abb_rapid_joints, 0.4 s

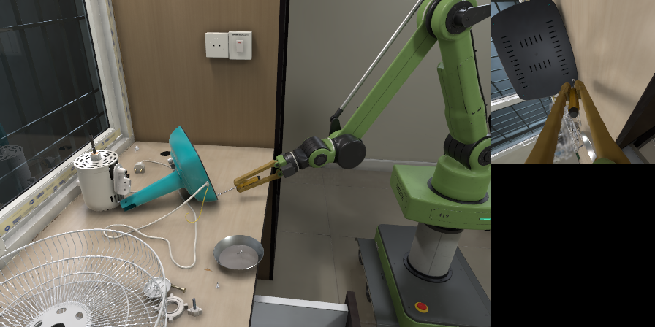R joints 69 29 146 -8 21 -81, 337 -786 49, 29 -89 -36, -12 34 -93, 8. Torso joints 14. Camera 1252 -644 606, -88 -12 -46, -13 99 0
MoveAbsJ [68.6,29.3,146.1,-7.8,21.0,-81.3], vmax, fine, tool0;
g_MoveTo 7.7;
Set_torso [14.4];

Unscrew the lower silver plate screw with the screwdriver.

MoveAbsJ [68.5,29.3,145.7,-7.8,21.0,-126.6], vmax, fine, tool0;
g_MoveTo 0.0;
